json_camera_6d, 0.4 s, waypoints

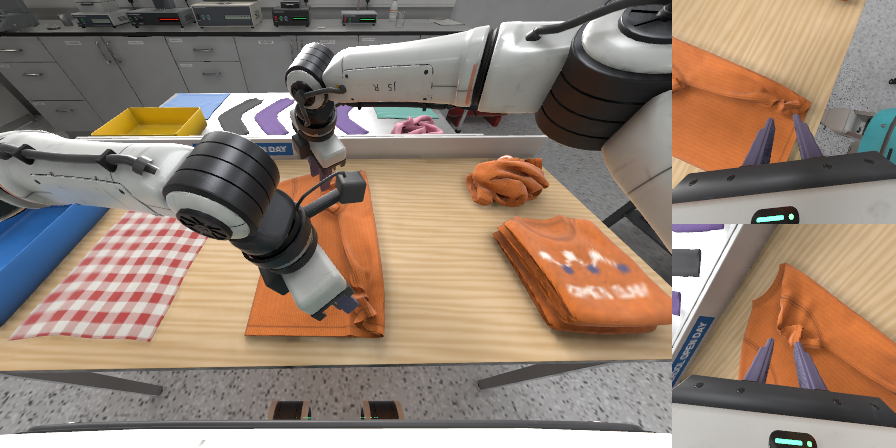R -38 -111 551, -3 35 94, 51 81 -28, 37. L 9 113 363, 35 54 77, 51 58 -64, 35. Base. Head 0 49. Camera 427, 0 -66 -75
{"right": {"position": [-0.038, -0.111, 0.551], "rotation": [0.857, -0.475, 0.201, 0.515, 0.809, -0.283], "gripper": 0.037}, "left": {"position": [0.009, 0.113, 0.363], "rotation": [0.786, -0.613, 0.079, 0.513, 0.576, -0.636], "gripper": 0.035}, "base": [0.000, 0.000, 0.000], "head": [-0.001, 0.851]}

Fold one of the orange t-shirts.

{"right": {"position": [-0.017, -0.110, 0.561], "rotation": [0.572, -0.752, 0.327, 0.820, 0.539, -0.194], "gripper": 0.037}, "left": {"position": [0.037, 0.119, 0.361], "rotation": [0.541, -0.743, 0.394, 0.818, 0.356, -0.451], "gripper": 0.035}, "base": [0.000, 0.000, 0.000], "head": [0.001, 0.851]}
